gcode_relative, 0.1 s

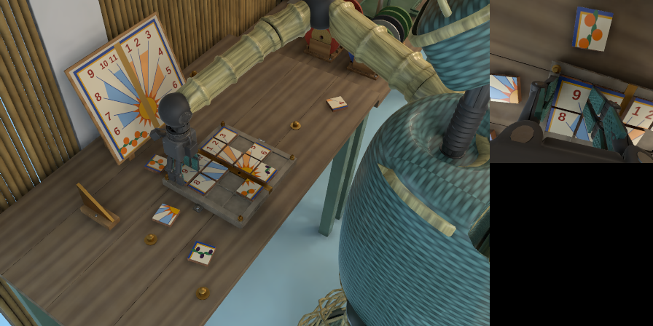R 661 150 49, 0 0 -100, 18 -98 0, 56. Base. Camera -109 682 1095, 47 -48 -74, -71 -71 0

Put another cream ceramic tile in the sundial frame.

G91 G1 X0.0 Y0.0 Z0.0 A0.0 B0.0 C0.0 S70.8
